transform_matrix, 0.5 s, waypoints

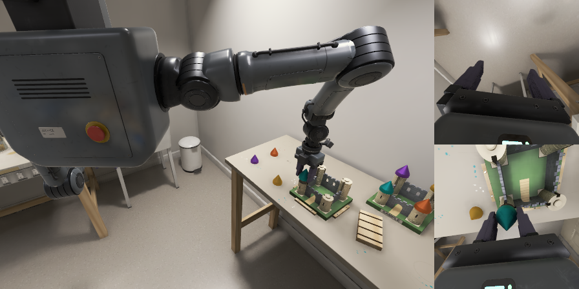R 238 -623 968, 0 0 -100, -82 -57 0, 43. L 419 348 875, 0 0 -100, 0 100 0, 94. Base. Camera -437 -318 1515, 86 6 -51, 5 -100 -3
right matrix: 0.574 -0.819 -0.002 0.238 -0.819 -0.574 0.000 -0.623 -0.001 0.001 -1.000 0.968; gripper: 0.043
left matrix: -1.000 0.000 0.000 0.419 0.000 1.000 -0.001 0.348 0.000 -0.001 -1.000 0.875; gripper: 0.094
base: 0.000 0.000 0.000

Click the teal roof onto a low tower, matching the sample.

right matrix: 0.573 -0.819 -0.002 0.236 -0.819 -0.573 -0.001 -0.624 0.000 0.002 -1.000 0.960; gripper: 0.033
left matrix: -1.000 0.000 0.000 0.419 0.000 1.000 0.000 0.348 0.000 0.000 -1.000 0.875
